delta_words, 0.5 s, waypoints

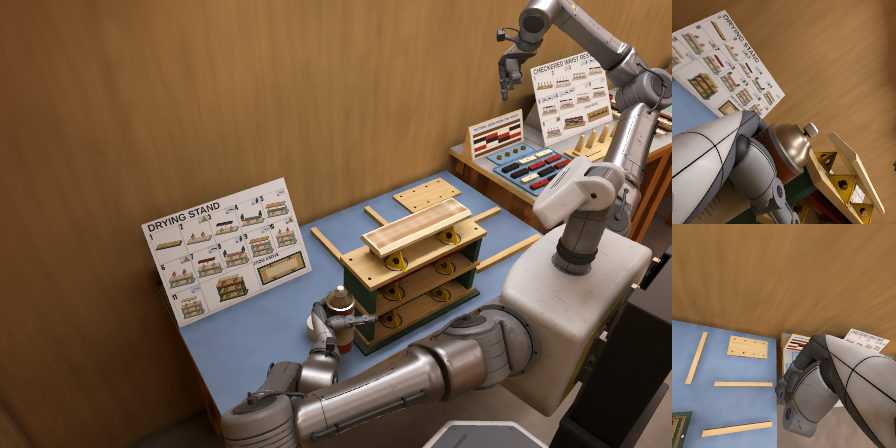R 459 583 1295, 1 96 -26, -4 26 96, 0, tips 22 47 87, 19 52 134, 7 47 81, -11 44 71. L 31 883 835, 73 -3 69, 69 0 -73, 63, tips 7 24 127, 21 -53 122, 4 -56 119, -13 -55 118. Base. Camera 1085, 0 62 78, 100 1 0

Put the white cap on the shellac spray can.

R right 0t500500501i500500500r500500500 L down 58 near 1 tipaway 2 close 15t500500500i501509494m501505495r502505496 B500500500
